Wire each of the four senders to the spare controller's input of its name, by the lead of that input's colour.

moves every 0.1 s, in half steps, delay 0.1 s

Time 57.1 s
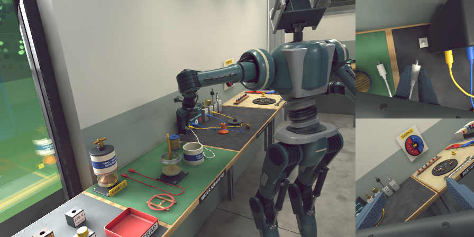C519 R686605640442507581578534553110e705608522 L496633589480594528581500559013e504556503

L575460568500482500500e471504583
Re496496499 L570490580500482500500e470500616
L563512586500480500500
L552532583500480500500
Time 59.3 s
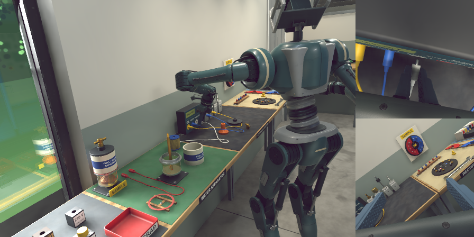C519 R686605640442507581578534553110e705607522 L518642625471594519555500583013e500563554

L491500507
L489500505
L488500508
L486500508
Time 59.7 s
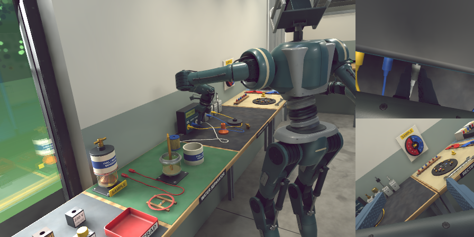C519 R686605640442507581578534553110e705607522 L517642626472594519556500583013e500563554

L482500511
L480500512
L477500515
L475500515e503494510
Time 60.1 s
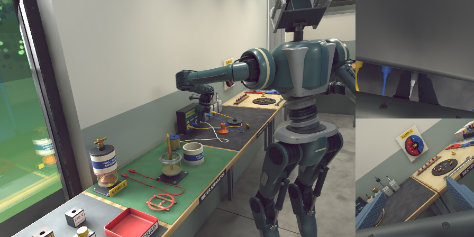C519 R687605640442507581578534553110e705607522 L516642626473595518556500583013e501563554

L474500518
L498502501499500498500
L498500501500500500500
hold
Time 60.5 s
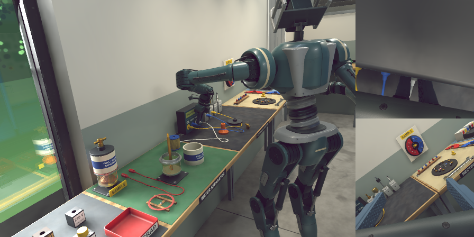C519 R687605640442507581578534553110e705607522 L515642627472594519555500583013e501562554

hold
hold
hold
L501500498501500502500
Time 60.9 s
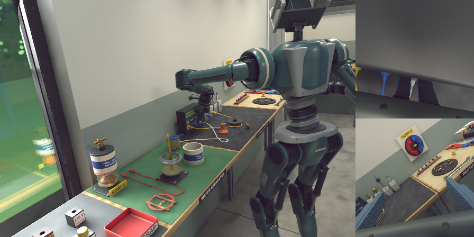C519 R686605640442507581578534553110e705607522 L515642627472594519555500583013e500562554

L505500496
hold
hold
L500498500500500500500
hold
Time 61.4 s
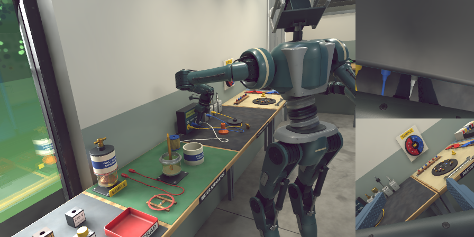C519 R686605640442507581578534553110e705607522 L515642627471594519555500583013e501562554

hold
hold
L500500500
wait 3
L500500500500500500519
hold
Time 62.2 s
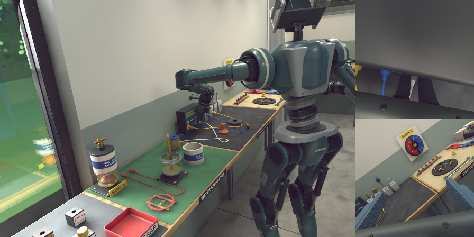C519 R686605640442507581578534553110e705607522 L515642627471594519555500583013e501562554

hold
hold
hold
L505490496
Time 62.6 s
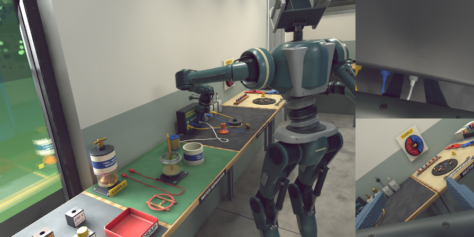C519 R686605640442507581578534553110e705607522 L515642627471594519555500583032e501562554

L514474490
L520454484
L524438481
L528434480
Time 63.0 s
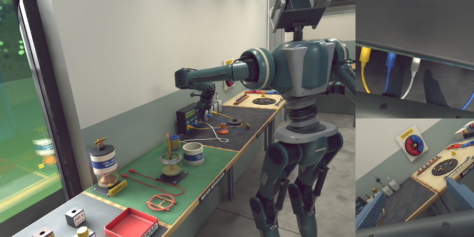C519 R686605640442507581578534553110e705607522 L518635625471594519555500583032e500561553

L530438481
L526452482
L519466486
L512482490
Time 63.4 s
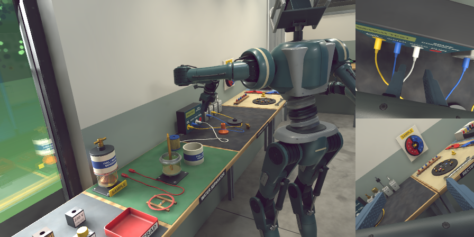C519 R686605640442507581578534553110e705607522 L524624621471594519555500583032e499557550

L505492496498500501500
hold
hold
L500502500
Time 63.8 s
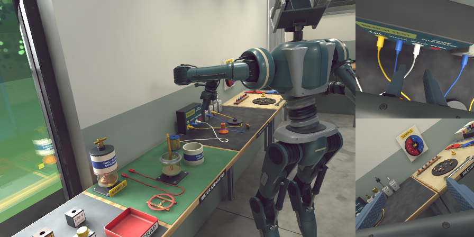C519 R686605640442507581578534553110e705607522 L525622620471594519555500583032e499556550

B502497500
B508491500
B516482500
B522475500
B525471500
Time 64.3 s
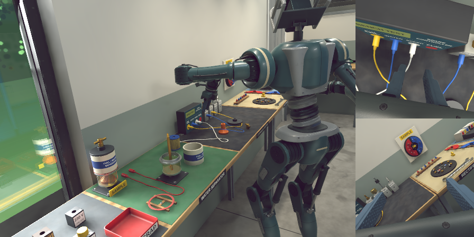C519 R688605643442507581578533553110e707607526 L527622624471594519555500583032e501556554

B524471500
B521475500
B515483500
B507492500
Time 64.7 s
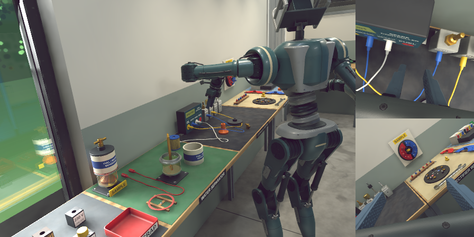C519 R696605657442507581578534553110e714607539 L535622638471594519555501583032e509556567

hold
hold
hold
hold
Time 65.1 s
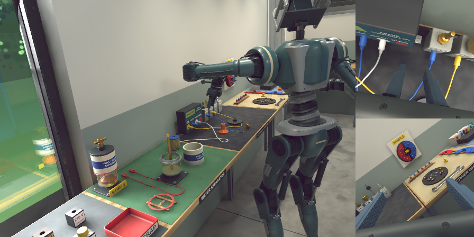C519 R697605659441507581578534553110e716607542 L536622640471594519555500583032e510556570

hold
hold
L496484493500496500494
L489470484500492500500
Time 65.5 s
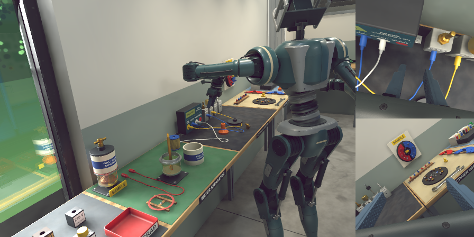C519 R697605659442507581578534553110e715607541 L536622640471594519555500583032e510556569

L473472464500486500500
L457488443500482500500
L444504424500478500500
L437514416500476500500
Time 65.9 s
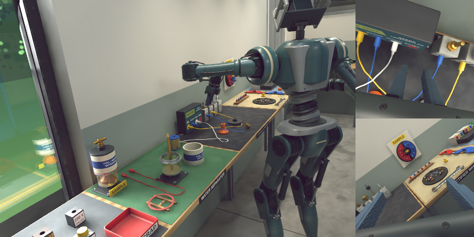C519 R697605660442507581578534553110e716607542 L531617633470594516548500588026e509555561

L436518412500474500500
L438518411500474500500
L436518412500476500500
L436518412498476501500
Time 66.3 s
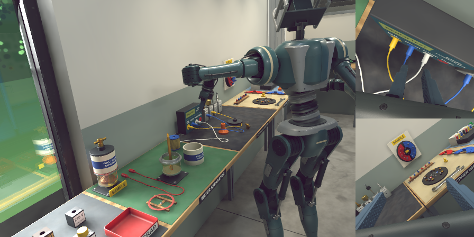C519 R697605660442507581578534553110e716607542 L518621615467594511531500595026e510556540

L437518414498474501500
L437518414500474500500
L437520414500476500500e536498421
Re504502499 L437522416500476500500e535502432
